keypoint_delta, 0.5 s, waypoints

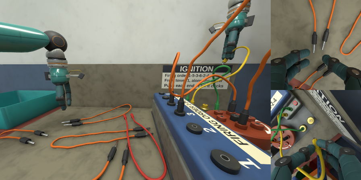R 399 -55 412, 0 100 0, 68 1 73, 1, tips 0 -9 145, 12 9 147, -12 10 148. L -293 144 350, -2 100 -1, 47 0 -88, 24, tips 0 21 146, 12 -20 147, -12 -20 147. Base. Head -4 13. Camera 1072, 0 23 97, 100 0 0

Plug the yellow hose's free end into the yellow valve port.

R439505519504501504497501498t500515493i500482491m500485494 L500500500498500504502500496t500500500i500500500 B500500500
